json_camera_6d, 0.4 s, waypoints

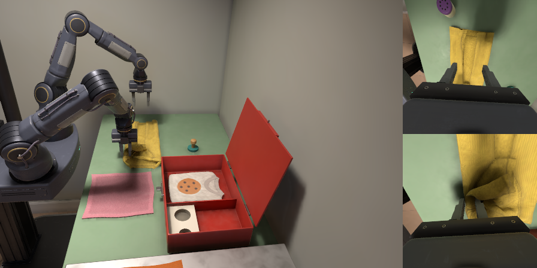R -355 90 1353, -8 86 50, 98 -2 18, 25. L -316 -160 1509, -7 86 51, 98 -2 18, 60. Base. Camera 815, 7 -86 -51
{"right": {"position": [-0.355, 0.090, 1.353], "rotation": [-0.163, -0.507, 0.846, 0.984, -0.018, 0.178], "gripper": 0.025}, "left": {"position": [-0.316, -0.160, 1.509], "rotation": [-0.166, -0.512, 0.843, 0.983, -0.023, 0.180], "gripper": 0.060}, "base": [0.000, 0.000, 0.000]}

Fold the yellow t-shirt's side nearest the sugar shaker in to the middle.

{"right": {"position": [-0.349, 0.089, 1.354], "rotation": [-0.162, -0.509, 0.845, 0.984, -0.020, 0.176], "gripper": 0.015}, "left": {"position": [-0.316, -0.160, 1.509], "rotation": [-0.166, -0.512, 0.843, 0.983, -0.023, 0.179], "gripper": 0.060}, "base": [0.000, 0.000, 0.000]}
